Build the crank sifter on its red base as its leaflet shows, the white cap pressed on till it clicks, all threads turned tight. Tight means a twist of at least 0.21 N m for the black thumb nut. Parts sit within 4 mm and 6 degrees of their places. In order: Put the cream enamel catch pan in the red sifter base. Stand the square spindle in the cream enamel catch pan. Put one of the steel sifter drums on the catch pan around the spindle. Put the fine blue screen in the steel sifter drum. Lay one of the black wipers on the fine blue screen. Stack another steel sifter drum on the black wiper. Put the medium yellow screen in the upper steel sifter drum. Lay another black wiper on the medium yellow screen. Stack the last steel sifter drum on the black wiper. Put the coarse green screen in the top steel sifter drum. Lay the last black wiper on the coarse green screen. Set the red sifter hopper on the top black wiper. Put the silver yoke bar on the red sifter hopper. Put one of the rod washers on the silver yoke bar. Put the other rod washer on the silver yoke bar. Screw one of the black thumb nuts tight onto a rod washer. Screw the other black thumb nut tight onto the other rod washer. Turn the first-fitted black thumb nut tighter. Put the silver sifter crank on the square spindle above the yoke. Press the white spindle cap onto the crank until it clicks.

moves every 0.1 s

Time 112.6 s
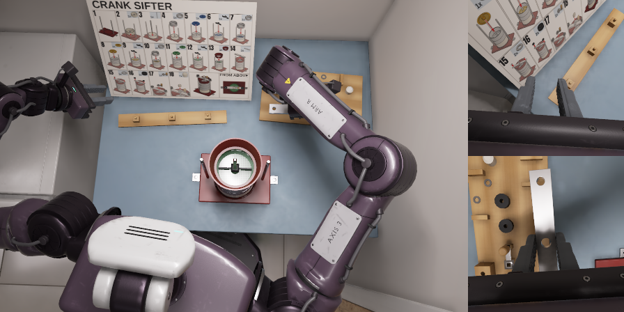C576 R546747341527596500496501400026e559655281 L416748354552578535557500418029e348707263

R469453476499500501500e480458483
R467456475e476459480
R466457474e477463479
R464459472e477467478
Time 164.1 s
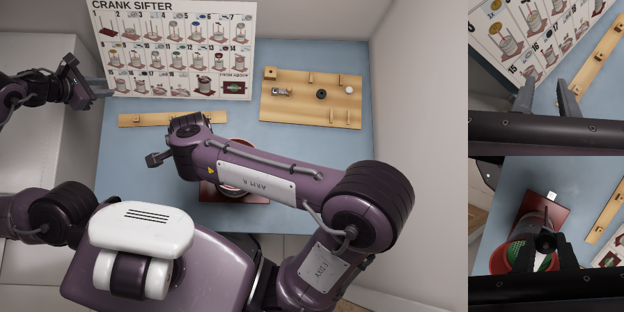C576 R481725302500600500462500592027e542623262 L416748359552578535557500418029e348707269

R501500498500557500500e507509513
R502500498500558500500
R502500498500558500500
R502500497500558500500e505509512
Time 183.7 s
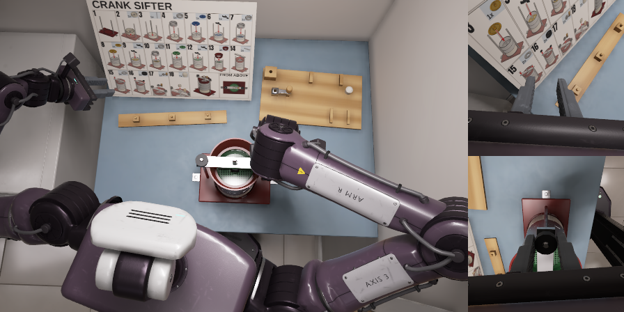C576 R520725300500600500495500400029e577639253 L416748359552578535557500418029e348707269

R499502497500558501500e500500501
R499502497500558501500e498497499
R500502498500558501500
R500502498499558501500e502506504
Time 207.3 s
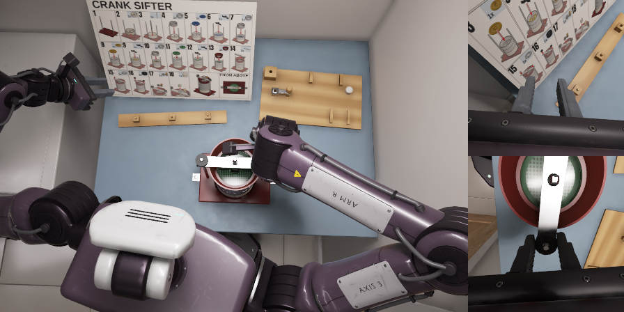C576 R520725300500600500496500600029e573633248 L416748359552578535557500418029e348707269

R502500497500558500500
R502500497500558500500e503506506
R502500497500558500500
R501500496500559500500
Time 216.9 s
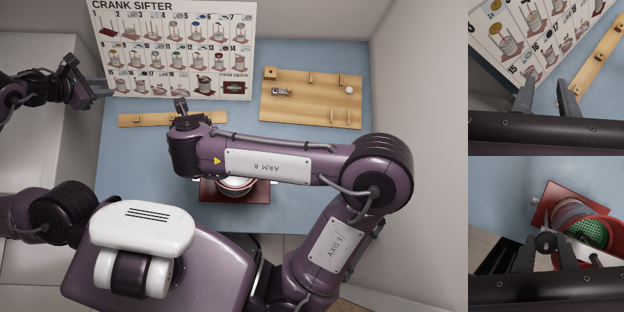C576 R482726302500600500594500535027e550634274 L416749359552578535557500418029e348707269

R501499497500556500500
R501499497500556500500
R501499497500556500500e501508508
R500499497500555500500e497499500
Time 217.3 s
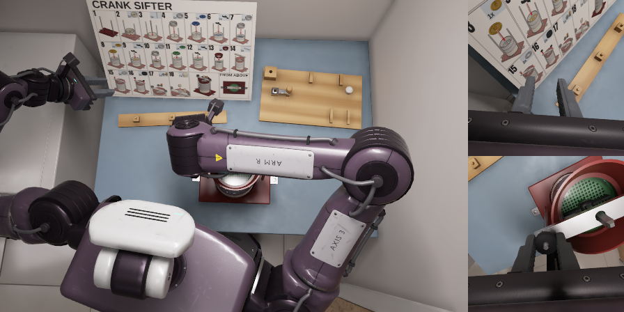C576 R482726302500600500593500462027e552639278 L416748359552578535557499418029e348707269

R500499497500556500500e498499500
R500499497500556500500e499501502
R502499498500557500492e499499500
R502500498500556500500
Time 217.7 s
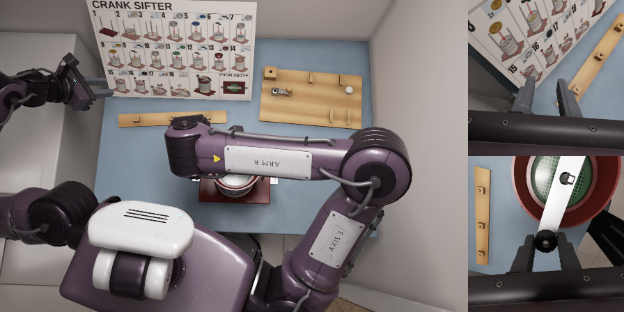C576 R481726302500600501524501403029e551638277 L416748359552578535557499418029e348707269

R502500498500556500492e499500500
R502500497499556500500e499498499
R501499497500556500500e500502502
R500500497500556500500e499500501
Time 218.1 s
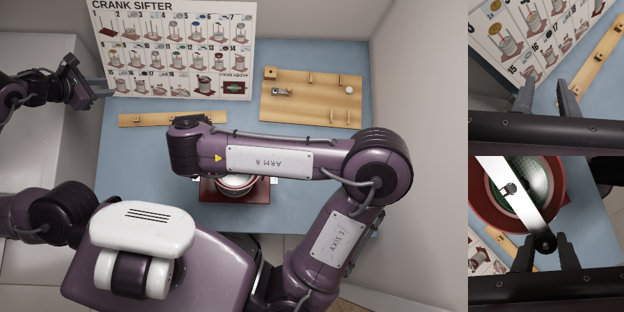C576 R482726302500600500443500418029e552638278 L416748359552578535557500418029e348707269

R500500498500553500500
R500500498500542500500e501505505
R500499498500529501500
R500499498500515500500
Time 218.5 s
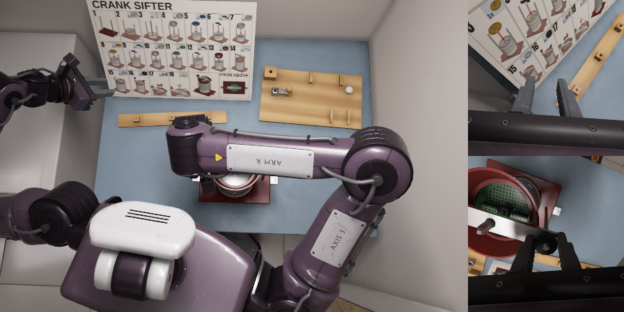C576 R482726301500600500406500467030e552640279 L416748359552578535557500418029e348707269

R500499499500505500500
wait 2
R500499499500500500510
R500499499500500500509
hold
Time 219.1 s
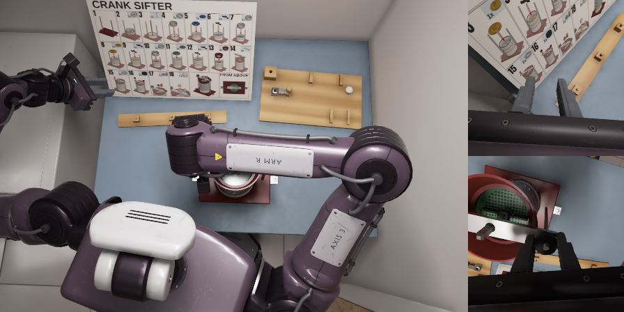C576 R482726301500600500404500472029e552640279 L416748359552578535557500418029e348707269

hold
hold
R501500498
R501496498
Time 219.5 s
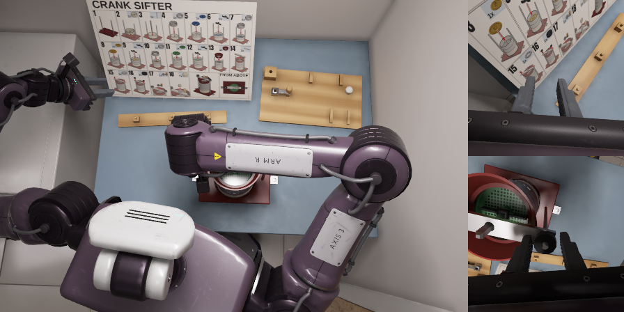C576 R482726302500600500404500471038e552640279 L416748359552578535557499418029e348707269

R501489498
R502481499501499500500
R504476502501497500500e499482482
R512476510500491500500e500479476
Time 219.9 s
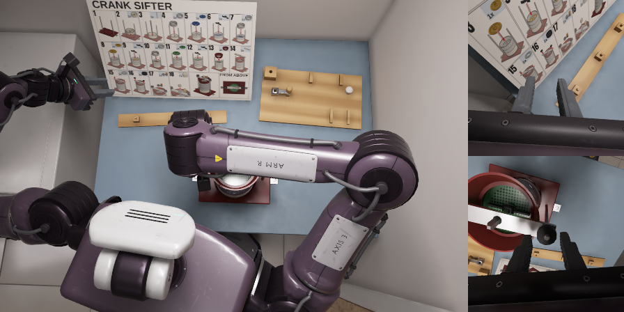C576 R482718302500600500405500469038e552635274 L416748359552578535557500418029e348707269

R523480521500484500500e504485480
R532488531500477500497e506492487
R538497539500472500500e503496493
R539505541500470500500e499498498
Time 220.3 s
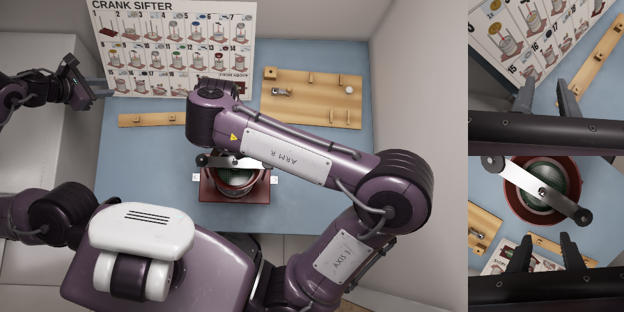C576 R495713316500600500420500440038e554631268 L416748359552578535557500418029e348707269

R537511541500470500500e497501503
R535516540501471500500e494504509
R534522540501474500500e493507514
R532527539501477500500
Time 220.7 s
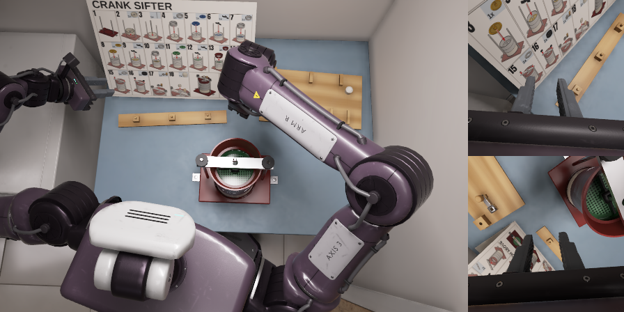C576 R511720334499600499453499412035e553632271 L416748359552578535557500418029e348707269

R530531537501480499500
R527536536501483499500
R524540534501486500500e497530529
R521542532501489500500e503540531
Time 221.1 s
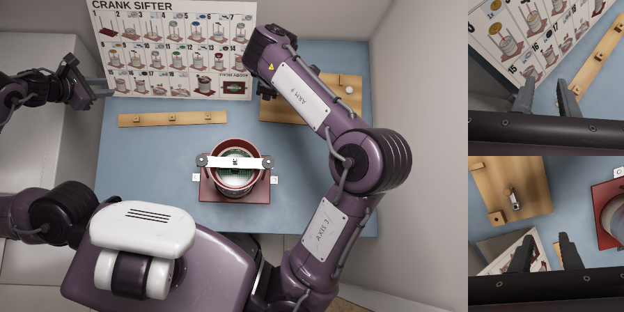C576 R524735351500600499478499402035e550642282 L416748359552578535557500418029e348707269

R518546530501492500500e502547531
R514548526501494500500e498547527
R510547521501496500500e495545523
R506538514501497500500e495537517
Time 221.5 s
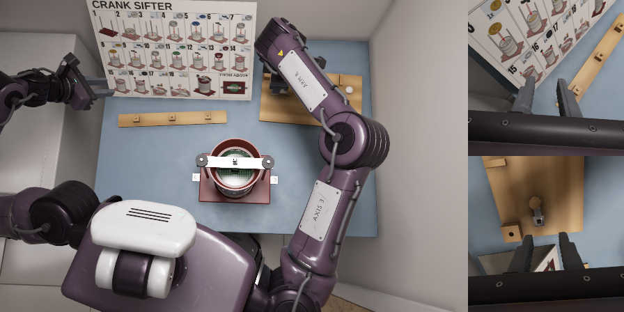C576 R531755363499600499488499401035e550661293 L416748359552578535557500418029e348708269

R502527507
R500515502
hold
hold
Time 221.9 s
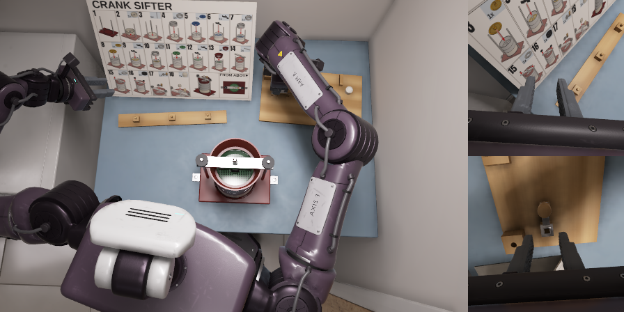C576 R532763366499600500489500401035e550668296 L416748359552578535557500418029e348707269

R500500498
hold
R500503498
R499510497500499500500e500512503
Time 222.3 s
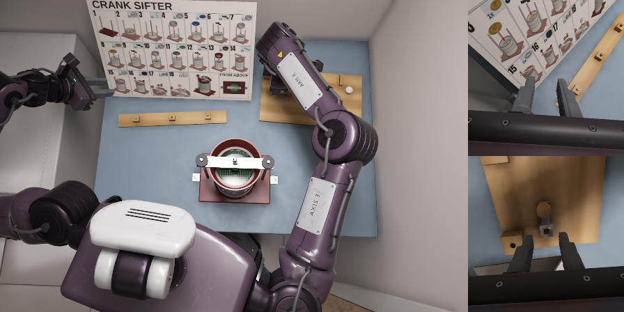C576 R531765366500600500489500401035e550668296 L416748359552578535557500418029e348707269

R499517497e501518504
R500522498
R501520499
R500514499
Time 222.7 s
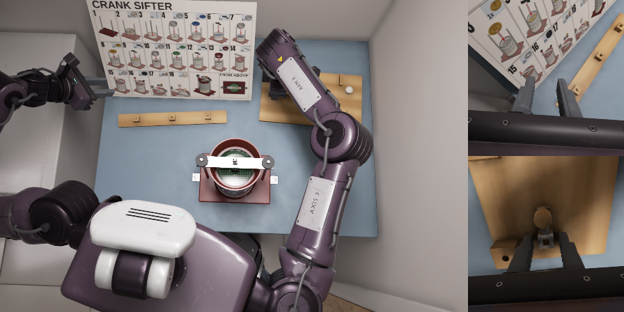C576 R531774365500600500490499401035e550675297 L416748359552578535557500418029e348707269

R500507498501499500466
hold
R501499498500500500500
hold
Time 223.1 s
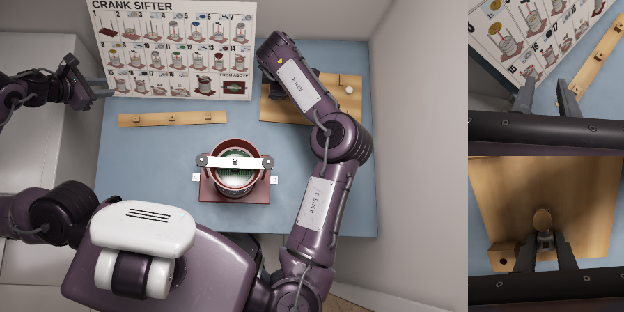C576 R531775365500600500491500400025e550676297 L416748359552578535557500418029e348707269

hold
hold
R500496498
R500488498
R501477496
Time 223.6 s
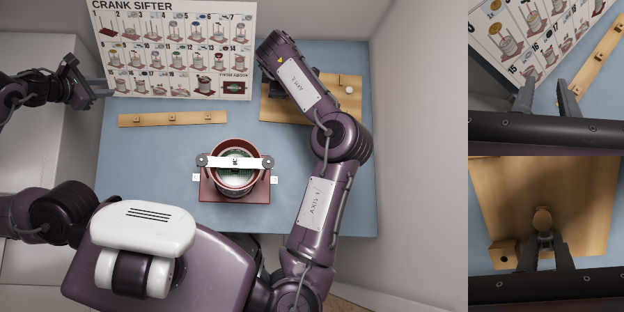C576 R531773365500600500491500400020e550675297 L416748359552578535557500418029e348707269

R500467492
R496461483500499500500
R489458471
R483458463500499500500e515470482
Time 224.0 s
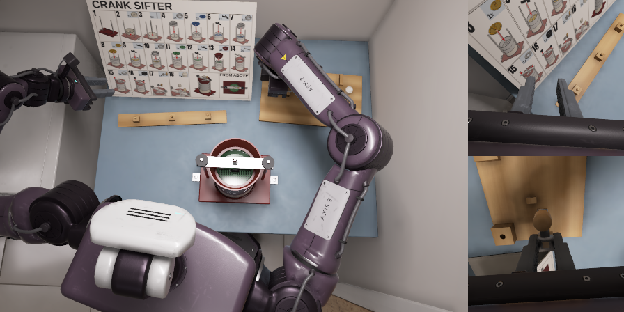C576 R530759360500600500492500400020e557664291 L416748359552578535557500418029e348707269

R479459460e511472482
R476461459499498500500e505470481
R476462458e502469480
R475463458499499500500e498468478
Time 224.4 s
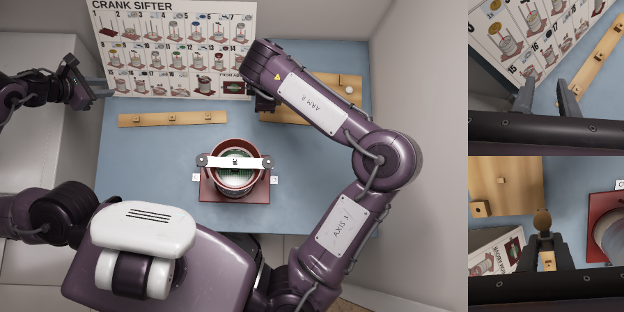C576 R518739341500600501494501400020e561650282 L416748359552578535557499418029e348707269

R475463458e497470478
R475464457499499500500e497474479
R475465457e495473476
R476467457e495477477
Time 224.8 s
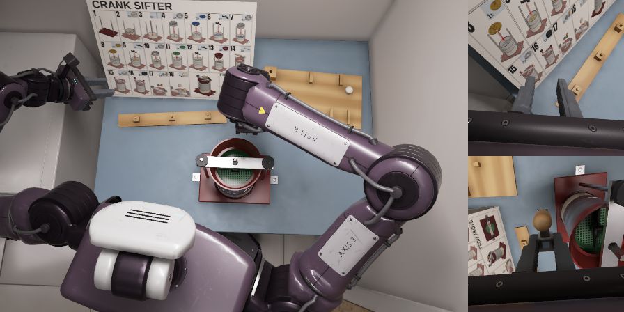C576 R507723323500600501495501400020e560637271 L416748359552578535557500418029e348707269

R477470457e498485482
R482479464e500491488
R490490475
R496497485
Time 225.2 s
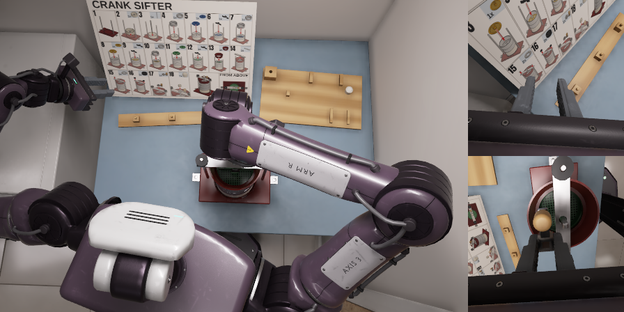C576 R499714309500600501495501400020e561632264 L416748359552578535557500418029e348707269

R499499493
hold
hold
hold
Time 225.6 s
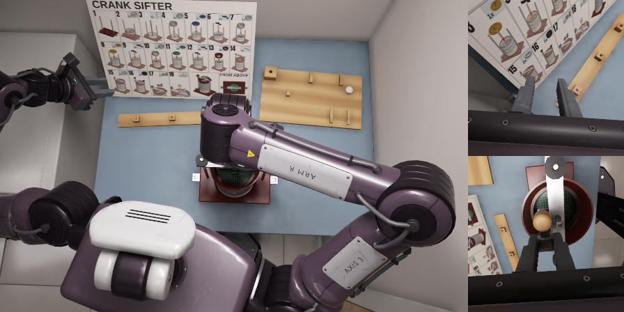C576 R498713306500600500495500400020e561632264 L416748359552578535557500418029e348707269

R503501492500499500500
R506503486
R507507486
R506511489
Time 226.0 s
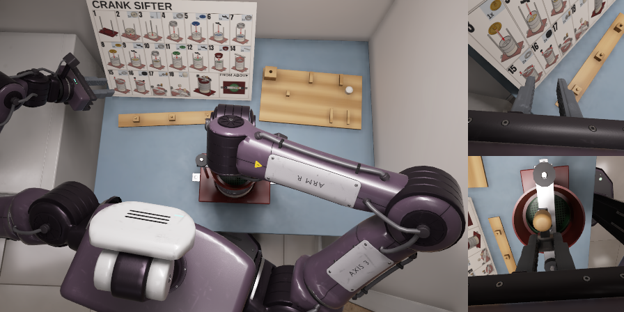C576 R501716302500600500496500400020e564633262 L416748359552578535557500418029e348707269

R503512494500499500500
R501511497
R500512498
R500514499
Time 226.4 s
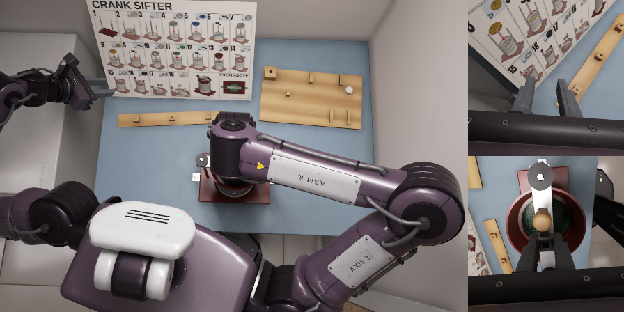C576 R501721301500600500497500400020e566636264 L416748359552578535557499418029e348707269

R501513499
R501509498
R501504498
hold
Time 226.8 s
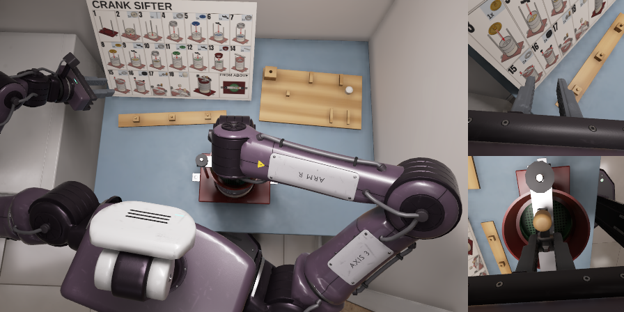C576 R501725301500600500497500400020e566637266 L416748359552578535557500418029e348707269

hold
R500500499500500500510
R500500499500500500509
hold
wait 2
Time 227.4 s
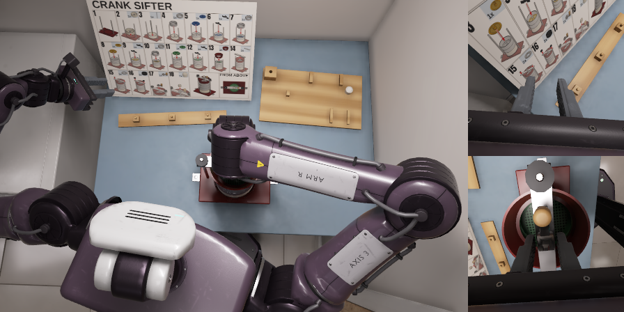C576 R501726301500600500497500400030e566637266 L416748359552578535557500418029e348707269

R501499498
R501498498e499497497
R501492499
R501484499
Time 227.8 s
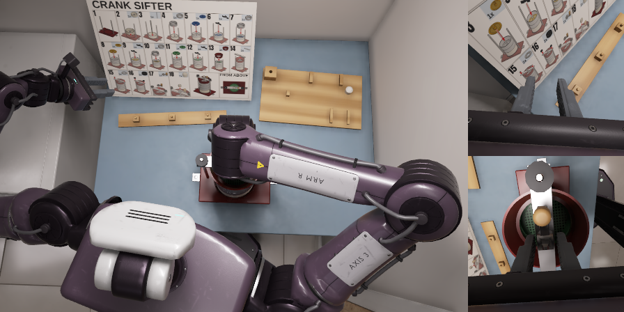C576 R501724301500600500497500400029e565636265 L416748359552578535557500418029e348707269

R501472499
R502464498e497486482
R509467498e495482475
R519475499500500498500e497484474
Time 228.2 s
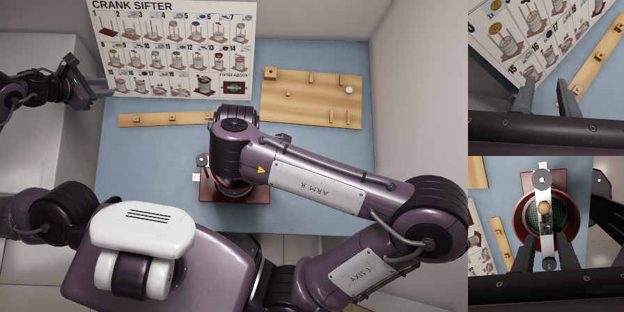C576 R503711301500600500497500400029e565630257 L416748359552578535557500418029e348707269

R535485502500500497500e504492477
R549495505500500496506e507496477
R556503508500501495500e507498482
R557509510500501494500e507501490
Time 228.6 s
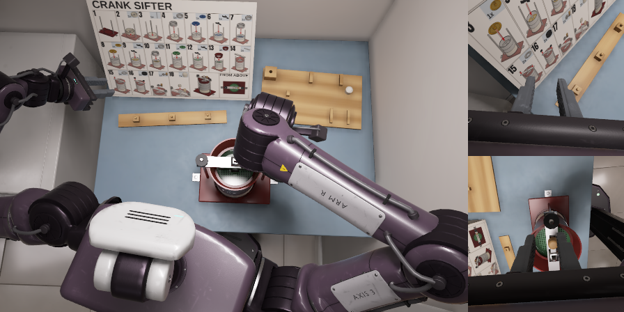C576 R522708303506600500496500400029e568628246 L416748359552578535557500418029e348707269

R556515513500500493500e506504498
R554518515500500493500e505506503
R552521518500500493500e505507509
R551523520501500493500e504508514
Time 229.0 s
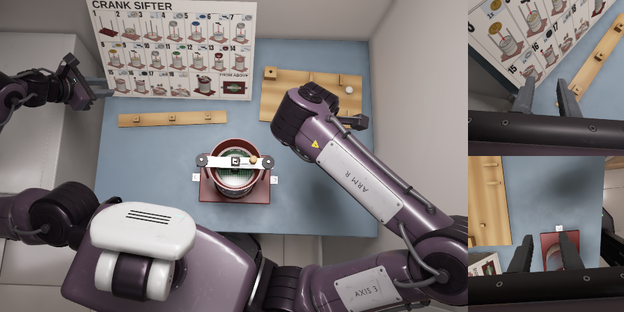C576 R546715310515599499496499400035e571631246 L416748359552578535557500418029e348707269

R549525523501500493500e502508518
R545527526500500494500e500510523
R541529529500500494500e498512529
R538531531501500494500e496515532
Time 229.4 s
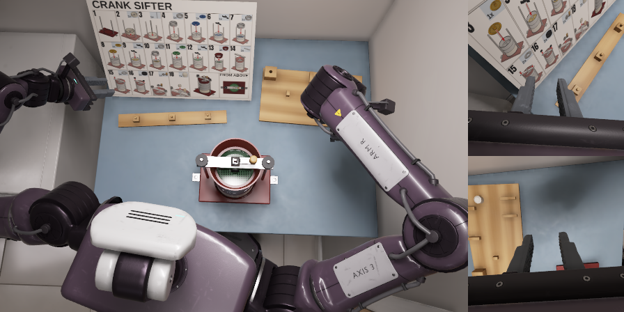C576 R564725320522598498496499400035e572635256 L416748359552578535557500418029e348707269

R534532535501500495500
R530533537501500496500e497528539
R525534540501500496500e497535541
R520535542501500496500e493539542
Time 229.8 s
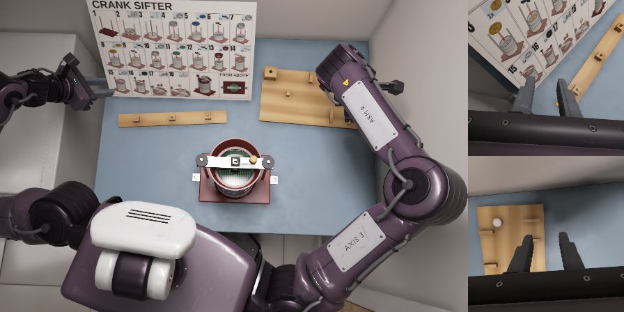C576 R580741339529596498495499400035e570646272 L416748359552578535557500418029e348707269

R514535544501499497500e486542543
R508535544501499497500e479545542
R503533541e472544539
R499530537501500498500e469547534
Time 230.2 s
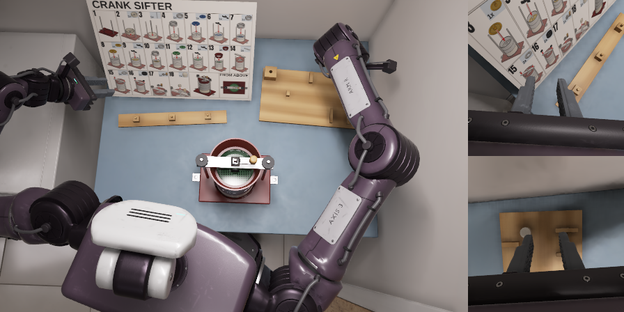C576 R584756358533594498495499400035e562664289 L416748359552578535557500418029e348707269

R498523526e474542525
R497517514e481527514
R498508506
R499503501
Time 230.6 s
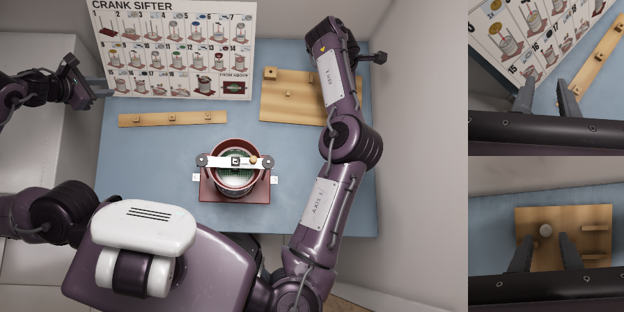C576 R584764366534594498495500400035e554676296 L416748359552578535557500418029e348708269

hold
R500500498
R500500498
R501505498
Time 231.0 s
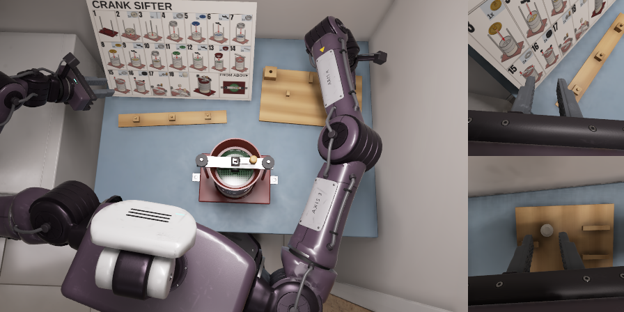C576 R584764367534594498495500400035e554676296 L416748359552578535557500418029e348708269

R503512497e501517502
R506519497e499522503
R509522497e496522503
R506517498e495517503
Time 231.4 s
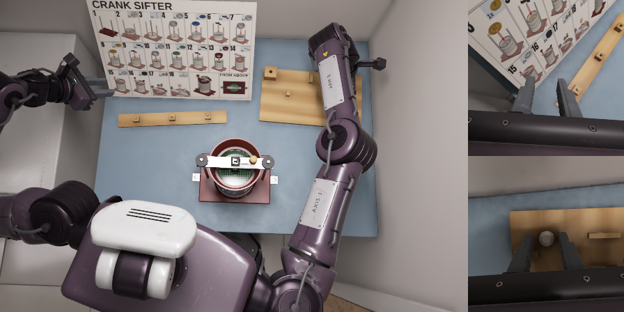C576 R586772366534594498495500400035e554683297 L416748359552578535557500418029e348707269

R503510498500500500466e496513503
R502504497e497509501 Le500498503
hold
hold
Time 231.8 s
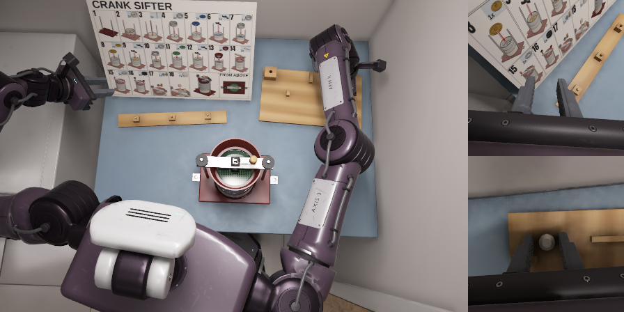C576 R587774366534594498495500400030e554686297 L416748359552578535557500418029e348707269

hold
hold
R500498498
R500492498
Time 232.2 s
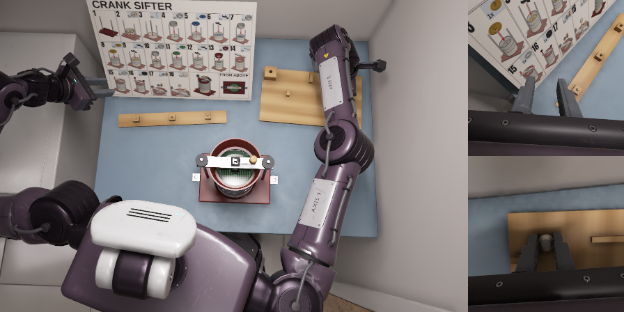C576 R587774366534594498495500400021e554686297 L416748359552578535557500418029e348707269

R499486497
R495479490
R489473482
R481469472
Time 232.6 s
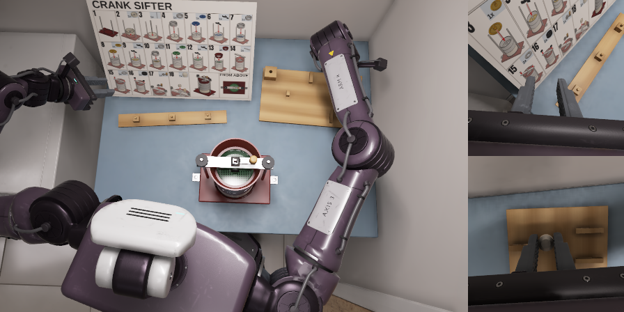C576 R585766363534594499495500400021e560677293 L416748359552578535557499418029e348707269

R475467464e524464477
R471467461e515460477
R469469460e506459478
R469470460e499460479
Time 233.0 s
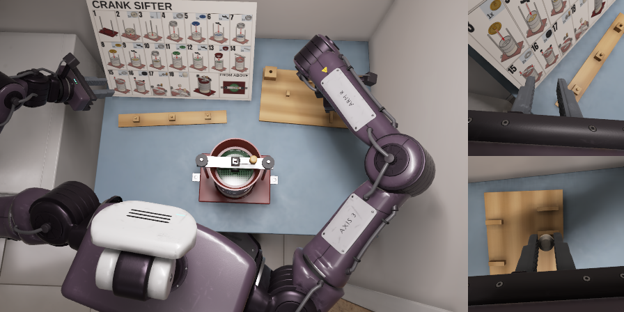C576 R572751347534594499496501400021e569659282 L416748359552578535557500418029e348707269

R469471460e494461480
R467471460e489460479
R467471460e487464479
R466471461e485466478
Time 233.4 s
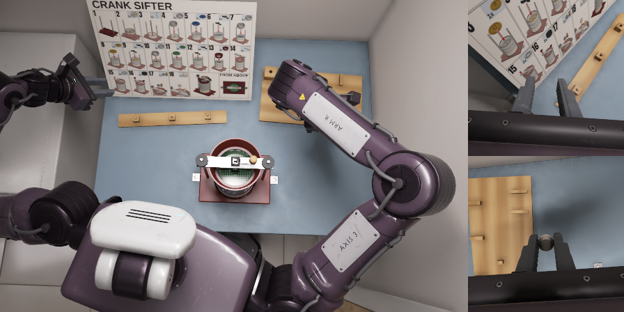C576 R555737328534594499496501400021e566642272 L416748359552578535557499418029e348707269

R466471463e482467478
R465470464e481471477
R463470464e483476478
R462470466e479476477
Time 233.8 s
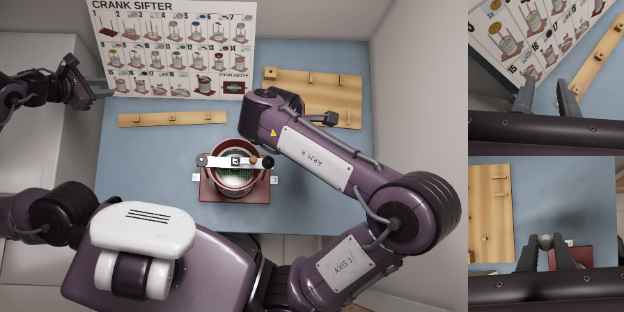C576 R541725314534594499496501400021e558629260 L416748359552578535557499418029e348707269

R462471468e478478478
R459471470
R457471474
R459477482
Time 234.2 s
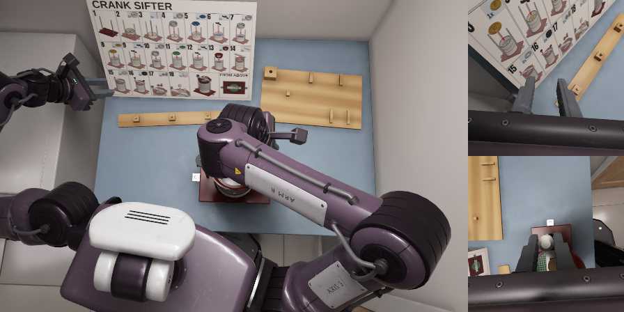C576 R521711301534594499496501400021e550621252 L416748359552578535557500418029e348707269

R463485490
R472495496
R482503500
R492504500
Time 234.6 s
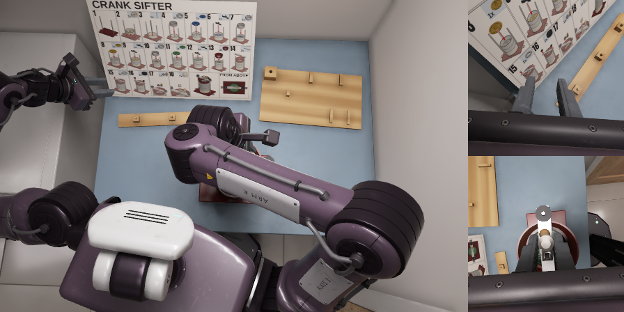C576 R510710300534594498495500400021e543620255 L416749359552578535557499418029e348707269

hold
hold
hold
R494501500e491499502
